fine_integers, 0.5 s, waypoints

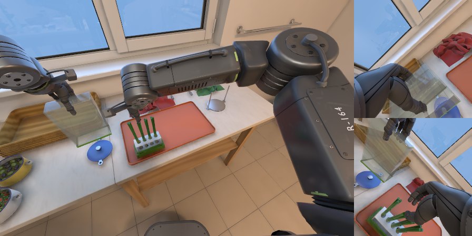R 448 125 205, 0 0 -100, 87 49 0, 20, tips 12 23 104, 20 56 105, 6 56 106, -8 34 55, -18 32 50. L 465 319 256, 0 0 -100, -90 -43 0, 51, tips 13 -2 105, 18 -66 105, 3 -66 105, -10 -65 102, -23 -72 92. Base. Head -3 47. Camera 133 -2 533, 68 -3 -73, -5 -100 0
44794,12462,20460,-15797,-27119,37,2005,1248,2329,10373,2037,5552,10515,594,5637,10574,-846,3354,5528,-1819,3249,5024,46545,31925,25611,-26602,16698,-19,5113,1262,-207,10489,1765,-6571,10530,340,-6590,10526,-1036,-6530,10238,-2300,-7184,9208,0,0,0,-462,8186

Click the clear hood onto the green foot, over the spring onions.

45562,12824,20582,-15808,-27109,11,2097,1238,2274,10450,2039,5547,10517,592,5642,10571,-851,3351,5520,-1798,3244,5029,46550,31926,25641,-26604,16700,-18,3622,1141,-1704,10493,1814,-5660,10395,355,-6220,10449,-972,-6154,10162,-2298,-7180,9209,-1,-11,-1,-455,8186
